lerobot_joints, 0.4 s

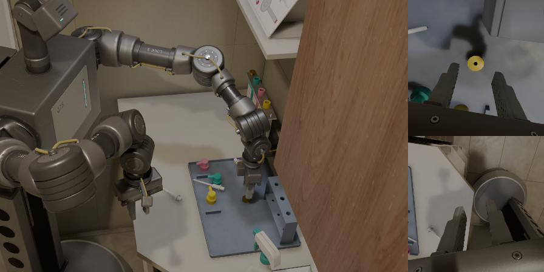R joints 127 32 -109 132 -70 24 52, 400 -204 275, 0 0 -100, -68 -73 0, 28. L joints 92 7 -117 57 -68 16 163, 640 156 63, 0 0 -100, 34 -94 0, 45. Torso joints 775. Base. Camera 718 -1014 1327, -15 73 -67, 97 25 6
{"right_j1.pos": 127.0, "right_j2.pos": 31.7, "right_j3.pos": -109.1, "right_j4.pos": 132.2, "right_j5.pos": -69.8, "right_j6.pos": 23.9, "right_j7.pos": 52.4, "right_grip.pos": 25, "left_j1.pos": 92.2, "left_j2.pos": 7.3, "left_j3.pos": -117.1, "left_j4.pos": 57.3, "left_j5.pos": -68.0, "left_j6.pos": 15.9, "left_j7.pos": 162.5, "left_grip.pos": 41, "t1.pos": 775.5, "forward.pos": 0.0, "left.pos": 0.0, "turn_left.pos": 0.0}

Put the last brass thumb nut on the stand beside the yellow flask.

{"right_j1.pos": 126.9, "right_j2.pos": 31.6, "right_j3.pos": -109.1, "right_j4.pos": 132.3, "right_j5.pos": -69.7, "right_j6.pos": 23.7, "right_j7.pos": 52.6, "right_grip.pos": 25, "left_j1.pos": 86.8, "left_j2.pos": 6.1, "left_j3.pos": -115.5, "left_j4.pos": 51.7, "left_j5.pos": -67.2, "left_j6.pos": 13.0, "left_j7.pos": 158.9, "left_grip.pos": 41, "t1.pos": 776.7, "forward.pos": -0.1, "left.pos": 0.0, "turn_left.pos": 0.0}
